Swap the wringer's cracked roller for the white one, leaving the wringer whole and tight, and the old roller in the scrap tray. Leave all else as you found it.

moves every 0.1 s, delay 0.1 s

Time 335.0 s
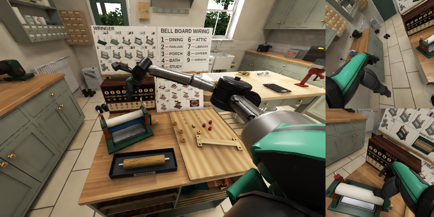C535 R456575384471595488462500593027t515518624i515575625m507544574r490541566l478539560e557540331 L377514277500600500549500413096t515512623i521394624m504394625r487393622l472396602e396496176 E471535

R549502526500513499500
R550504523500513500500
R551508518500513500500
R551512513500513500500
R551516508500514500500
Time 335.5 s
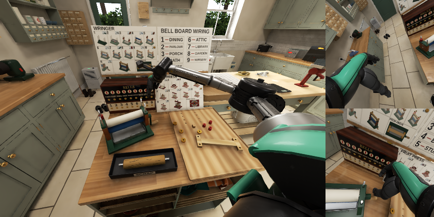C535 R485578398469595497488500599027t515518624i515575625m507544574r490541566l478539560e575541326 L377514277500600500549500413096t515512623i521394624m504394625r487393622l472396602e397496176 E471535

R551519504500515499500
R551521501500514499500
R550522500500513500500
R550522499499513500500
R550522499499513500500
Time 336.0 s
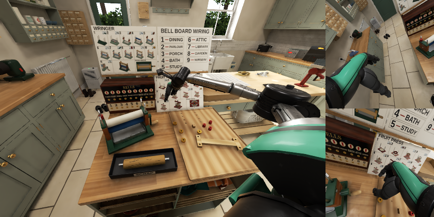C535 R512588399469595505514499599027t515518624i515575625m507544574r490541566l478539560e591542317 L377514277500600500549500413096t515512623i521394624m504394625r487393622l472396602e396496176 E471535

R550523499500513500500
R550523499500513500500
R550522499500513500500
R550522500500514500500
R550523500500514500500
